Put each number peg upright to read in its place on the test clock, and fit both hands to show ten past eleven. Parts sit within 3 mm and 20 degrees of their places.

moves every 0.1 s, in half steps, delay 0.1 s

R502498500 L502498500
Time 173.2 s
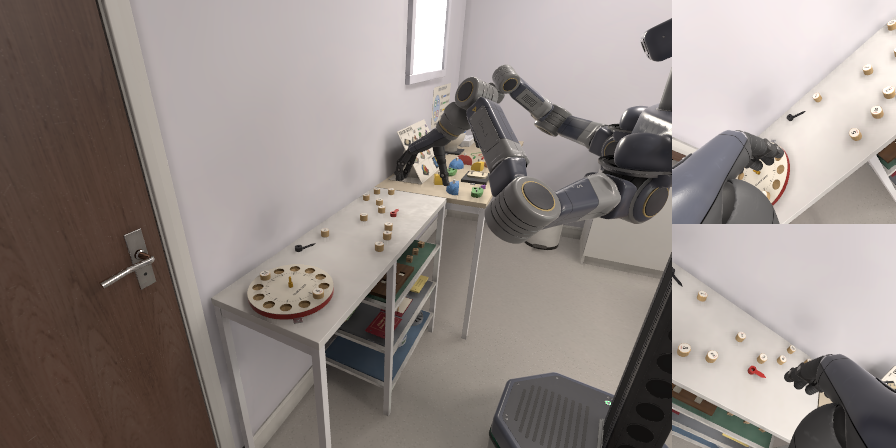C524 R609571566500600500419500559096t515488623i521606624m504606625r487607622l472604602e694557580 L557572476500600500581500441096t515512623i521394624m504394625r487393622l472396602e581561393

B502499501
B508496503
R502500500 L502500500 B517492505
B525488508
B533485511
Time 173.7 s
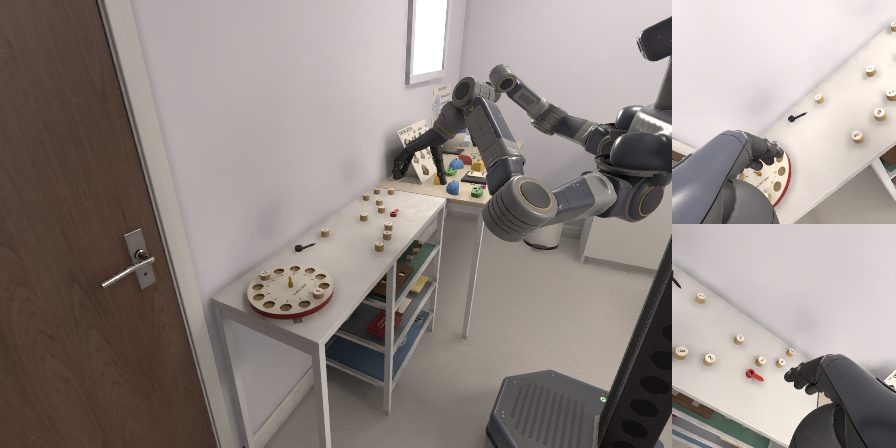C524 R606570569500600500419500558096t515488623i521606624m504606625r487607622l472604602e691557583 L555572478500600500581500442096t515512623i521394624m504394625r487393622l472396602e580561395

B539482513
B545479515
B549477516
B553475518
B555475518
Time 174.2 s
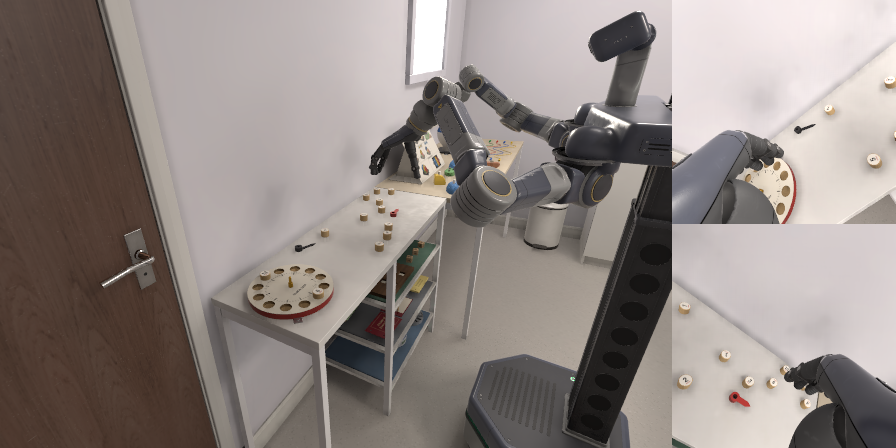C524 R584571590500600500415500553096t515488623i521606624m504606625r487607622l472604602e667557609 L538572496500600500585500447096t515512623i521394624m504394625r487393622l472396602e568561415

B556475519
B555475518
B553475518
B551476517
B547478516
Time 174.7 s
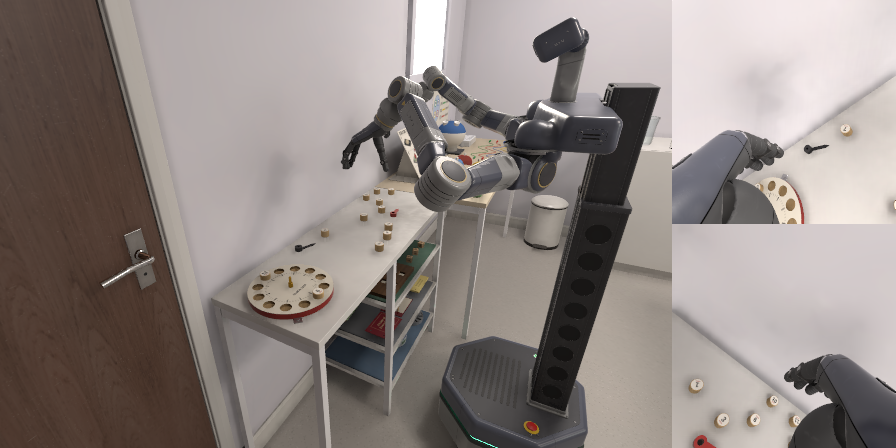C524 R558571610500600500412500547096t515488623i521606624m504606625r487607622l472604602e640557635 L519572513500600500588500453096t515512623i521394624m504394625r487393622l472396602e555561434

B541481514
B535484512
B528486509
B521490507
B512494504
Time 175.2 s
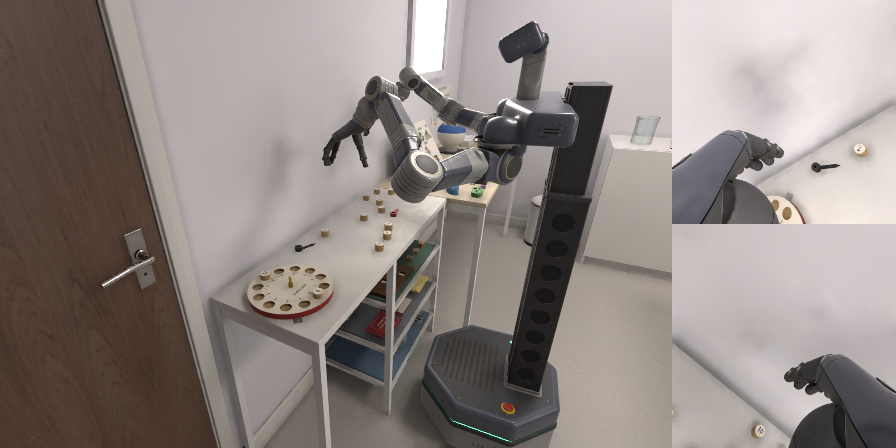C524 R542571621500600500410500543096t515488623i521606624m504606625r487607622l472604602e624556648 L507572523500600500590500457096t515512623i521394624m504394625r487393622l472396602e547561444

hold
hold
hold
hold
hold
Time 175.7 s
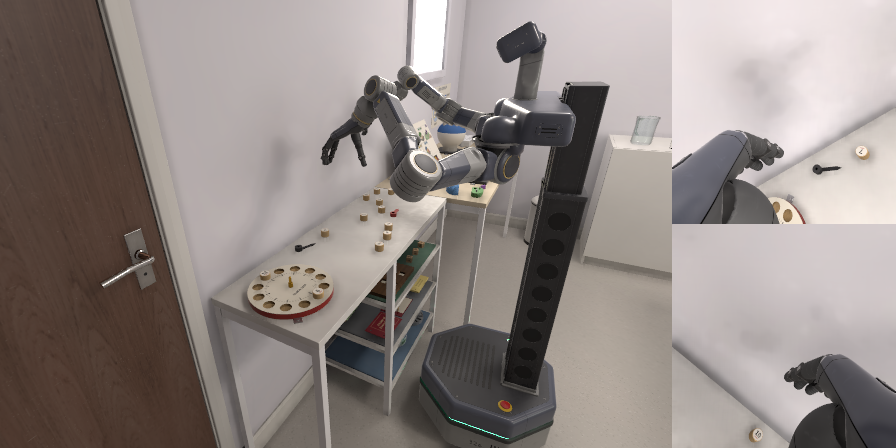C524 R541570621500600500410500543096t515488623i521606624m504606625r487607622l472604602e622556651 L507572523500600500590500457096t515512623i521394624m504394625r487393622l472396602e545561446

hold
hold
hold
hold
hold
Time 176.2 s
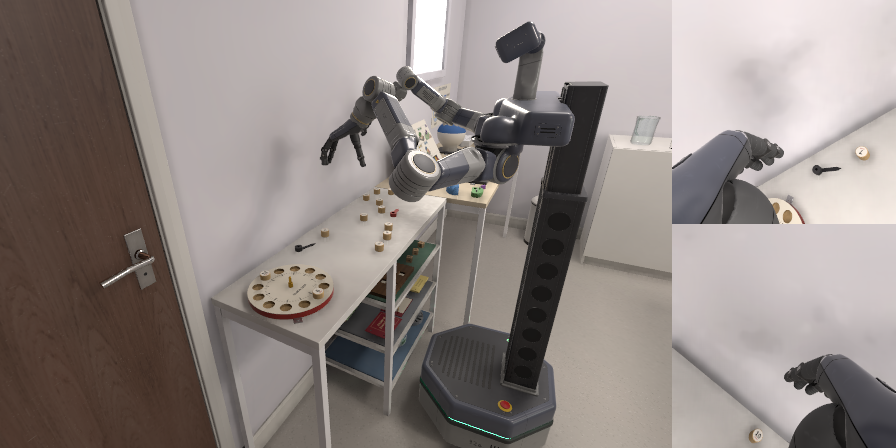C524 R541571622500600500410500543096t515488623i521606624m504606625r487607622l472604602e621557651 L507572523500600500590500457096t515512623i521394624m504394625r487393622l472396602e545561446

hold
Rr500498500
Ri501500500m501500500r500475500l501490505
Ri502500500m502500500r501445484l504460505
Rr502440459l507437484
Ri502500500r503460446l506447458
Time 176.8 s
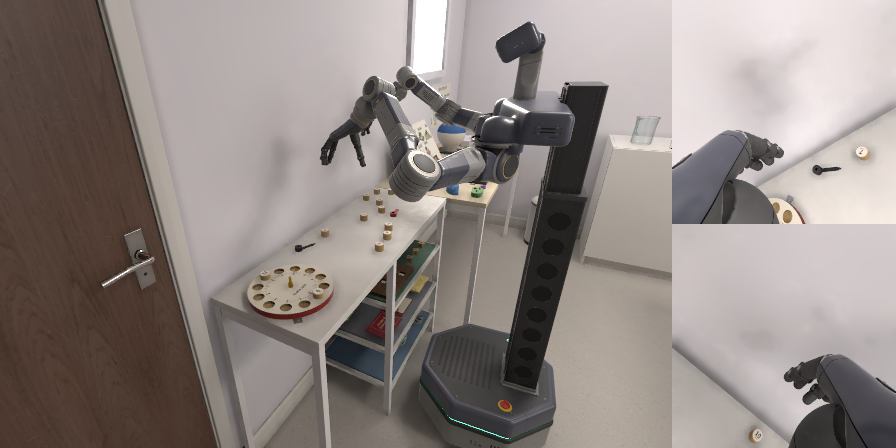C524 R541571622500600500410500543096t515488623i522605624m505606625r488580621l473592608e621557651 L506572523500600500590500457096t515512623i521394624m504394625r487393622l472396602e545561446

Rr501486460l503474456
Rr501498482l501496471
hold
R502502500t500505501i500492501m500495500r500500498l500500495 L504500498
R502516500t500512501i500485501m500488500r500500499 L511508489
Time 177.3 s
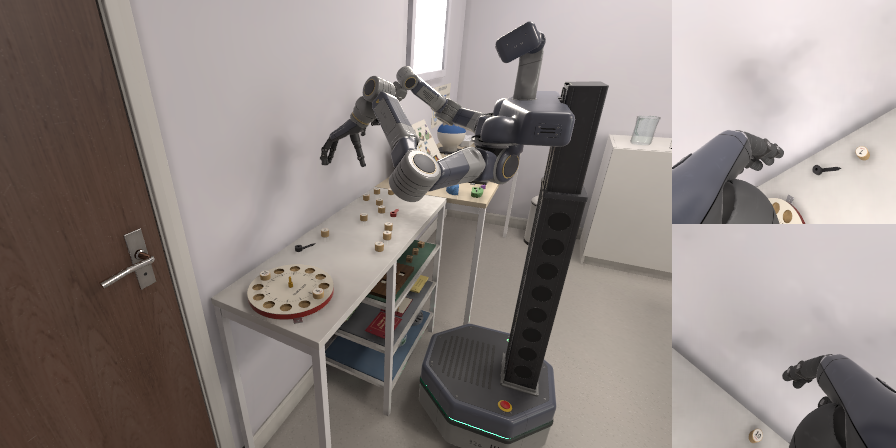C524 R541571622500600500410500543096t515488623i524605624m506606625r490540567l479539562e621557651 L506572523500600500590500457096t515512623i521394624m504394625r487393622l472396602e545561446

R502532502i500486501m500488500 L517518476500498500500
R502550504500498500500t500513500i500489500m500488500 L524528461500496500500
R501566506500496500500t500513500i500489500m500488500 L530536450500496500500
R500582514500490500500t500514500i500489500m500488500 L535542443500494500500
R497590527500484500500t500512500i500491500m501488500e534560512 L539544439500494500500e552544449
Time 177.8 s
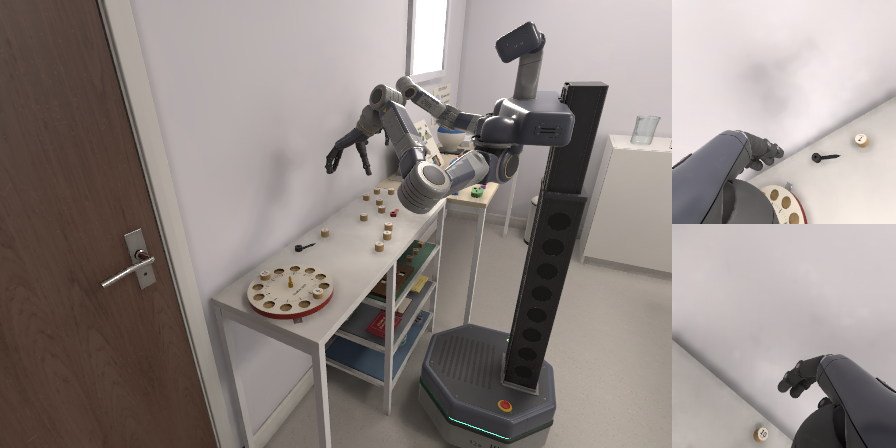C524 R540582623500600500409500542069t515504624i524586626m506590625r490540566l478539560e623564652 L511578516500600500591500459096t515512623i521394624m504394625r487393622l472396602e551568439

R493582543500476502500t500505500m501495500e540556511 L541546437500494500500e562544450
R490564554500470502500t500503500m500495500e539552507 L543548436
R489546556500468500500t500503500i500497500e527540503 L541548437500496500500
R490540550500472500500t501515498i499491499m499492498r500501498l501501498e518532500 L539548437500494500500
R493562529500484502500t500504500i500497500m500497500r500500499l501500500e516542496 L539546437500494498500
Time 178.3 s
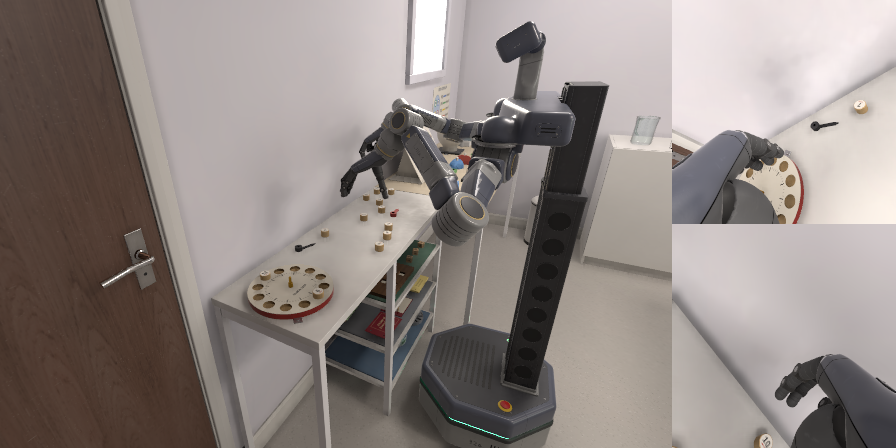C524 R538601634501600500402501519047t515515624i524577626m506578625r490540566l478539560e632578655 L522592498499600500593501464096t515512623i521394624m504394625r487393622l472396602e569582425

R499590510500494502500t500498500i500502500m500501500r500500501e517554492 L541546437498494498500
R502602504r500500501l500500501e517558488 L541548437498494500500
R502598504500498500500r500500501e514552486 L539546437500494500500
R501582510500494500500e513542488 L537542441e582582526
R498566516500490500500e509532489 L534540446500496500500e554610560
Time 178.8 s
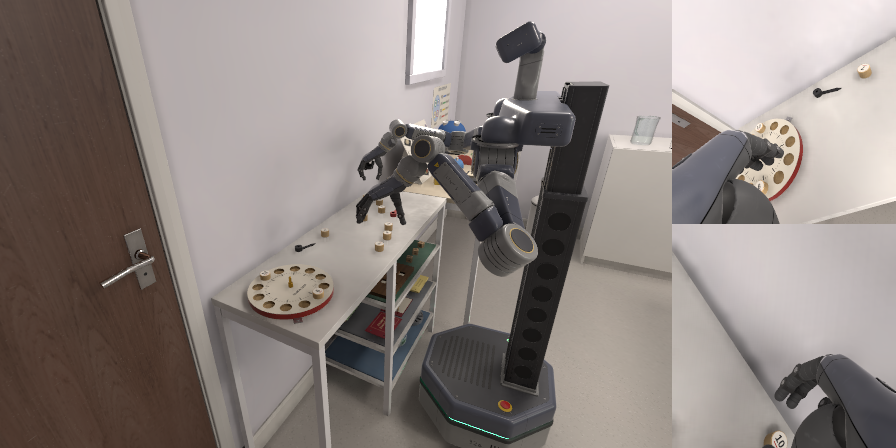C524 R537625639500600500401500511045t515517624i524577626m506577625r490540566l479539560e637592652 L532605481500600500595500470096t515512623i521394624m504394625r487393622l472396602e595599421

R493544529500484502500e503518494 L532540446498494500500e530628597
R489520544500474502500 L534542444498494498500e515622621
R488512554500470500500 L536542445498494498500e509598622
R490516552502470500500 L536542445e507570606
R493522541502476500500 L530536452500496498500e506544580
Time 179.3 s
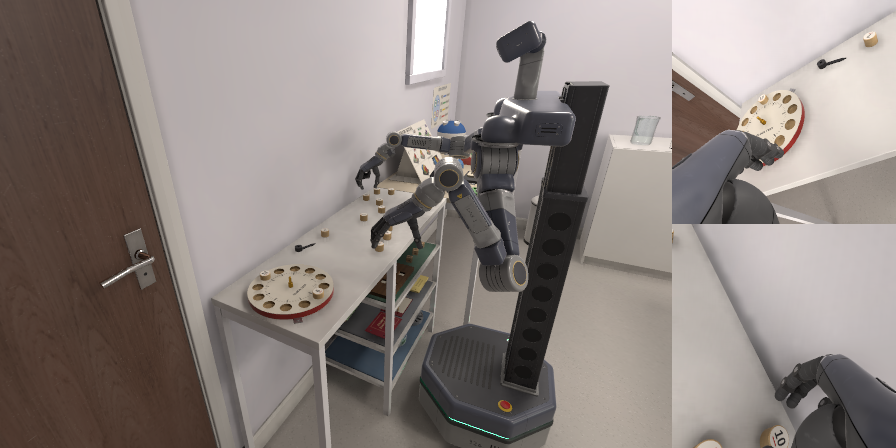C524 R534636648500600499400500492045t515517624i524577626m506578625r490540566l479539560e637595651 L541616466499600500597501474096t515512623i521394624m504394625r487393622l472396602e605630448

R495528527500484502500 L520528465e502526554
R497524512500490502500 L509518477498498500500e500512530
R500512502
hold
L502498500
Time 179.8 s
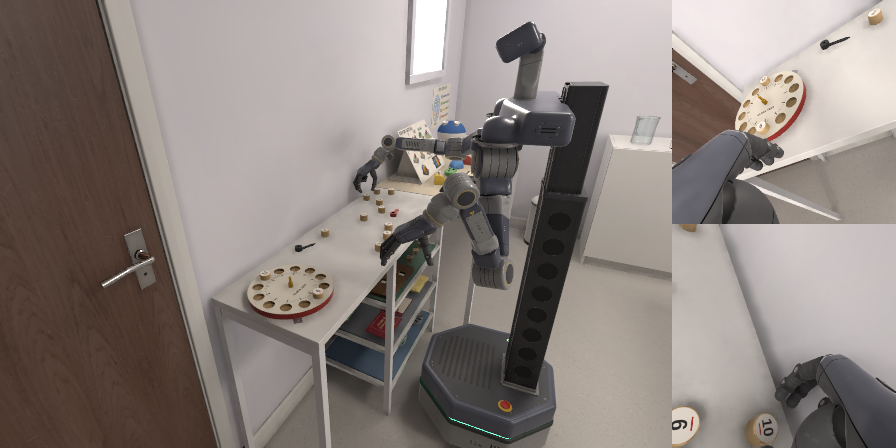C524 R533642655500600500402500478045t515517624i524577626m506578625r490540566l479539560e633597649 L545623458499600500597501476096t515512623i521394624m504394625r487393622l472396602e606637462

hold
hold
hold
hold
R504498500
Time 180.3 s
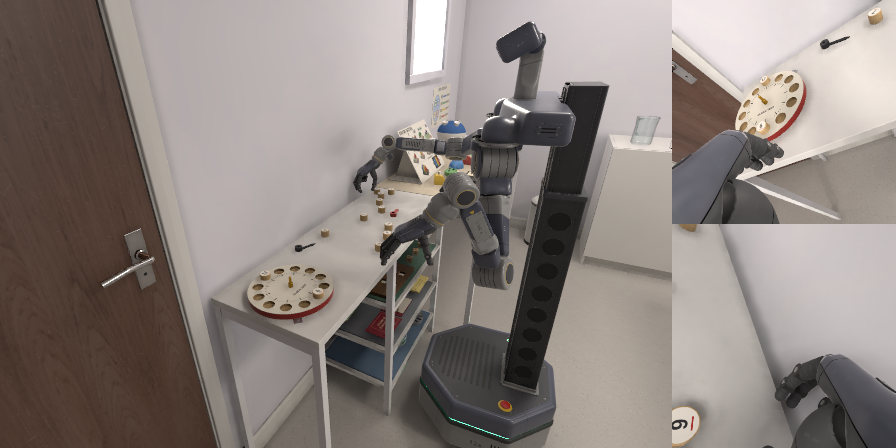C524 R533642655500600500402500478045t515517624i524577626m506578625r490540566l479539560e633597649 L545623458500600500597500476096t515512623i521394624m504394625r487393622l472396602e606637461

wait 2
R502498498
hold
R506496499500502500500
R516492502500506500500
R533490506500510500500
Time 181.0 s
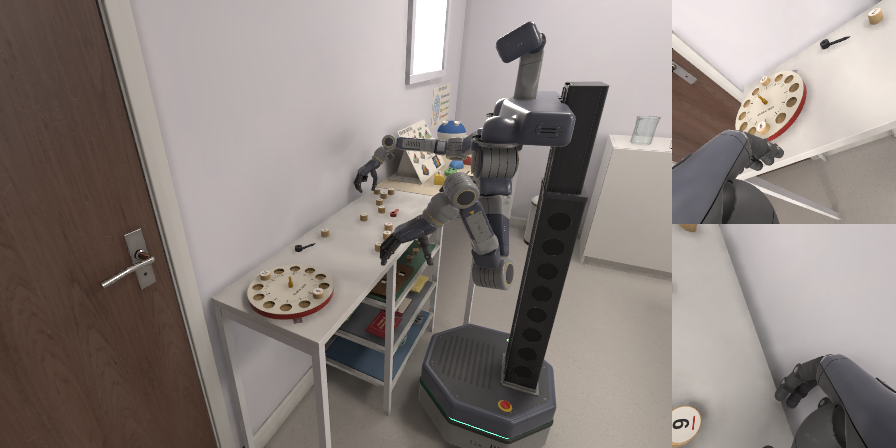C524 R533641655500600500402500479045t515517624i524577626m506578625r490540566l479539560e634597650 L545623458500600500597500476096t515512623i521394624m504394625r487393622l472396602e606637461

R549492508500514500500
R562496511500516500500
R570498512500520500500
R564502512500518500500e564512498
R549506508500514500500e548508496
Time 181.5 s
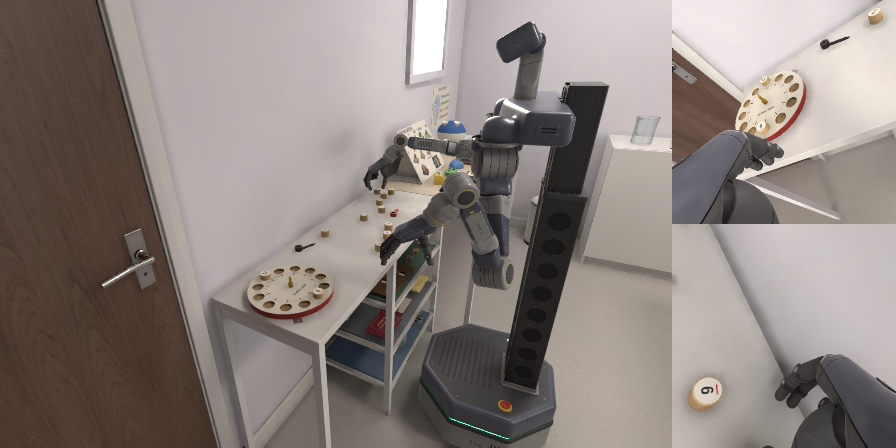C524 R549640658500600500400500495045t515517624i524577626m506578625r490540566l479539560e652601650 L545623458500600500597500476096t515512623i521394624m504394625r487393622l472396602e606637461

R531506504500508500500
R514504500500504498500
hold
L502500498
hold
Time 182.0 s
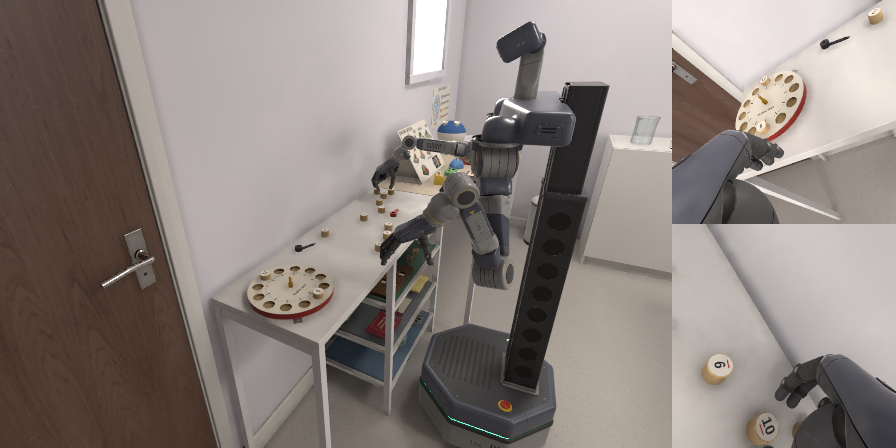C524 R554642659500600500400500500045t515517624i524577626m506578625r490540566l479539560e656602650 L545623458500600500597500476096t515512623i521394624m504394625r487393622l472396602e606637461

R500504500t500506500i500495500m500495500
R498518502
R498530500i500495500
R500532498t500504500i500494500m500495500
R502524500500500502500t500503500i500495500m500495500
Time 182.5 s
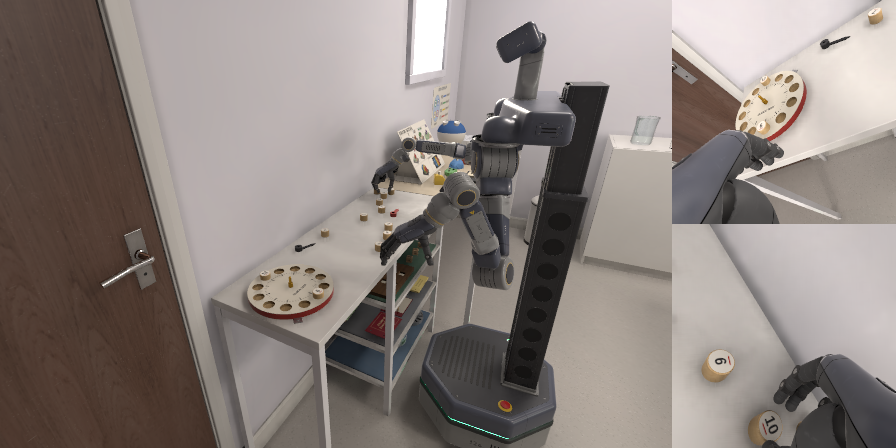C524 R554645659500600500400500500035t515522624i524572626m506573625r490540566l479539560e655603649 L546623458500600500597500476096t515512623i521394624m504394625r487393622l472396602e606637461

R502512500t500503500i500494500
R502504500500500500500t500503500i500494500m500495500
Rt500499500i500499500m500495500
hold
Rt500505499i499495499m500499499
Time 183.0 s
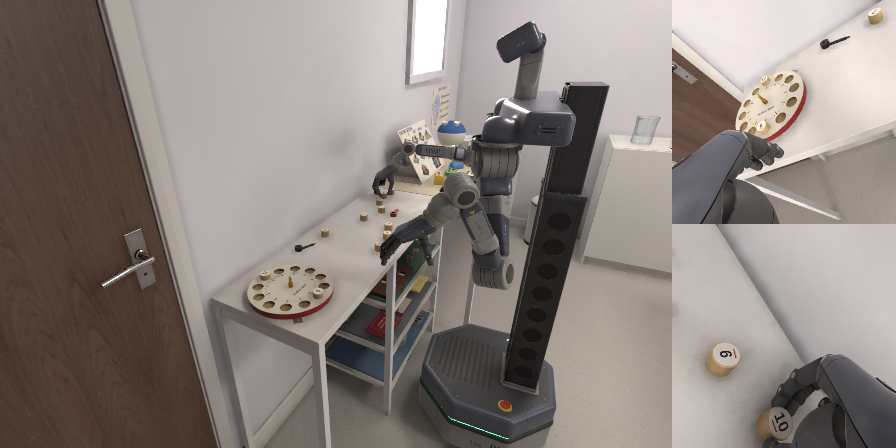C524 R554649659500600500400500500027t515524624i524566626m506566625r490540566l479539560e655605648 L546623458500600500597500476096t515512623i521394624m504394625r487393622l472396602e606637461

R502492498t501520495i499489497m500494497r500500498l500500498
R502480498t502523494i499488497m500493497r500500497l501500497
R502464498t502524493i498487496m500491497
R499448494t503525492i498486495m500490496r500500497l501501497e496474515
R489442477t503526492i497485495m500489496r500500497e488468518
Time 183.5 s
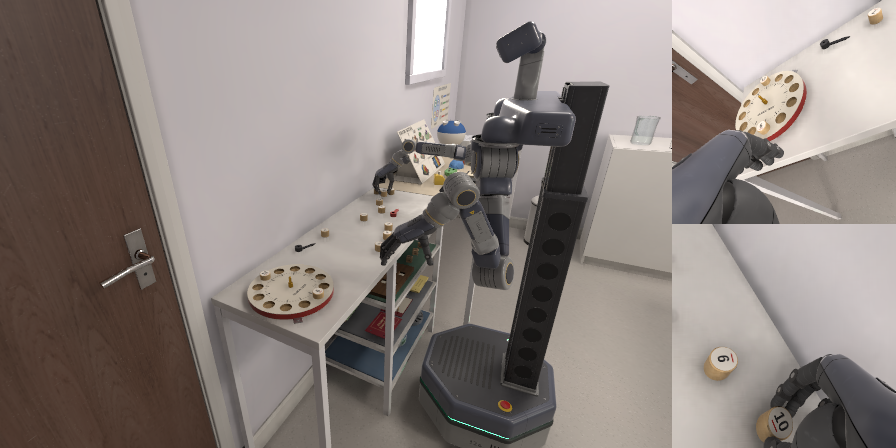C524 R554645659500600500400500500024t515526624i524565626m506565625r490540564l479539557e655604648 L545623458500600500597500476096t515512623i521394624m504394625r487393622l472396602e606637461

R474446453500498500500i498484495l500500498
R463460428500496500500t504527491i497484495m499488495r500500497l500500498
R455476413500496500500t504528491l500500498
R453488407500496500500t504528490r500501497l500501498e443492499
R451496407t504529489i497483494l500501498e441492497
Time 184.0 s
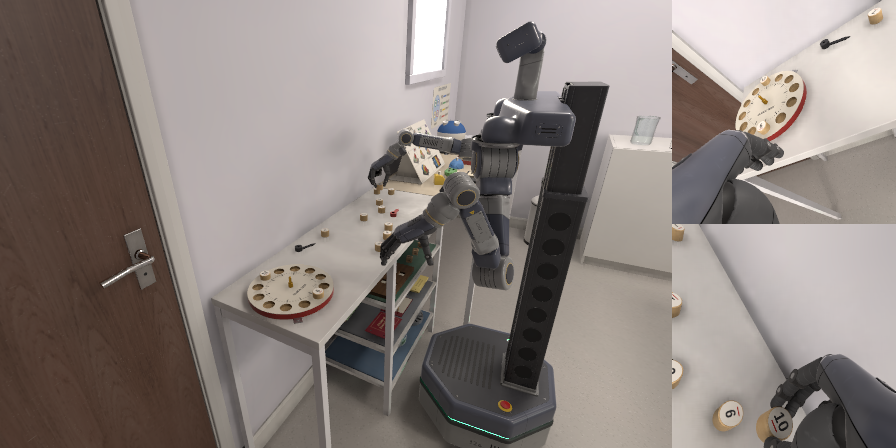C524 R546633645500600500400500498024t514526624i524565626m506564625r490540560l479540554e648598651 L545623458500600500597500476096t515512623i521394624m504394625r487393622l472396602e606637461

R451498407500496500500t504530489m500488495r500501498e437494492
R452498405i497482494m500487495l500501498e434496486
R452500405500496502500t505530489r499501499e431494482
R451500407t505531488i497481493r499501499e429494478
R451498407500496500500e426494473
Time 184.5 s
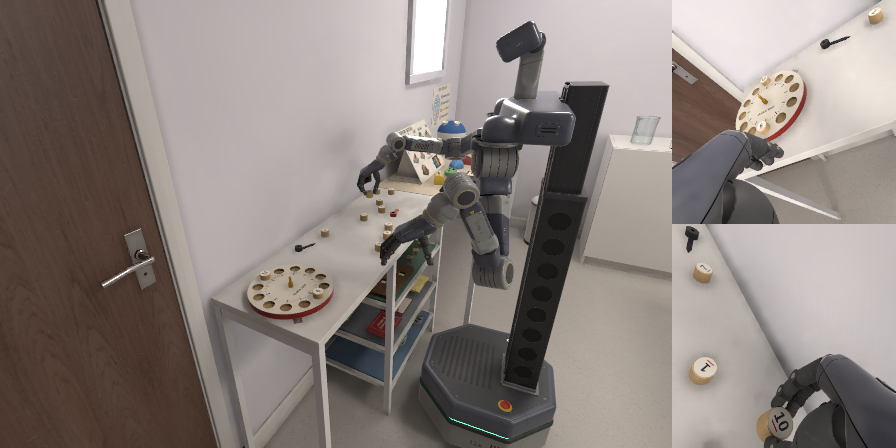C524 R532633619500600500400500494023t515526624i524565626m506565625r490541557l478541551e630596648 L545623458500600500597500476096t515512623i521394624m504394625r487393622l472396602e606637462

R452498405t504532488i497480493m500486494r500501499e425492467
R453498407500496500500t504533487e427490460
R453498407500496502500r500501499e428492454
R453498407498496502500t504534486i497479492e430488450
R453498407e431486444
